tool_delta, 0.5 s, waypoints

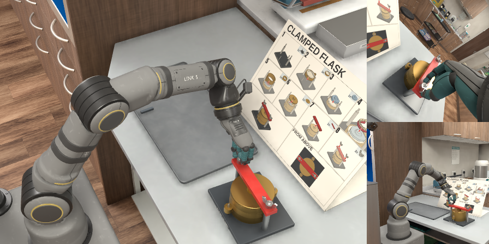R 135 917 773, 2 100 0, 42 -1 -91, 7, tips 5 24 104, 15 52 105, 6 36 60. Base. Camera 1038, 0 72 70, 100 0 0

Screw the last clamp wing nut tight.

R499500496500500467540t508473501i498529501m500500502 B500500500
